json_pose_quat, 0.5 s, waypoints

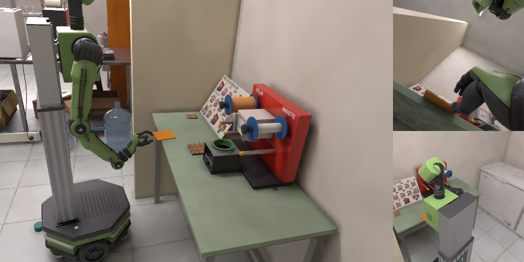R 357 -174 14, 100 3 0, 0 4 100, 23, tips 15 27 124, 24 66 125, 7 66 125, -10 40 66. Base. Camera -83 -1530 775, 42 79 -44, 90 -43 8
{"arm": {"position": [0.357, -0.174, 0.014], "rotation": [0.502, 0.484, 0.516, 0.497], "gripper": 0.023, "thumb": [0.015, 0.027, 0.124], "index": [0.024, 0.066, 0.125], "middle": [0.007, 0.066, 0.125], "ring": [-0.010, 0.040, 0.066]}, "base": [0.000, 0.000, 0.000]}

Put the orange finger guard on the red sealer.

{"arm": {"position": [0.369, -0.154, 0.005], "rotation": [0.503, 0.501, 0.499, 0.497], "gripper": 0.024, "thumb": [0.015, 0.027, 0.125], "middle": [0.006, 0.066, 0.125]}}
